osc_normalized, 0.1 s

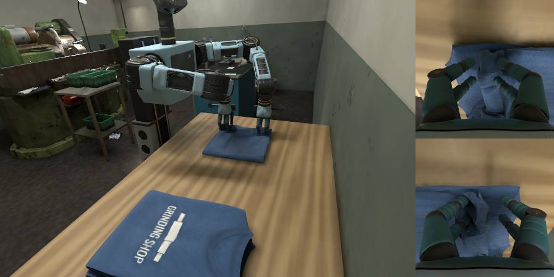R 261 124 42, 0 10 -99, -7 99 10, 50, tips 18 -33 131, 19 33 131, -19 34 131, -19 -34 131. L 451 139 41, -1 10 -100, 7 -99 -10, 33, tips 18 26 129, 19 -23 129, -19 -23 129, -19 24 129. Base. Camera 633 -865 536, -39 79 -47, 91 41 -6

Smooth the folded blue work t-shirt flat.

[0.003, -0.010, 0.001, 0.014, 0.001, 0.001, 0.10, 0.000, 0.000, 0.000, 0.000, 0.000, 0.000, 0.000, 0.000, 0.000, 0.000, 0.000, 0.000, -0.002, -0.010, 0.001, 0.015, 0.003, 0.000, 0.45, 0.000, -0.007, 0.001, 0.000, -0.005, 0.006, 0.000, -0.007, 0.008, 0.000, 0.005, 0.009, 0.000, 0.000, 0.000]
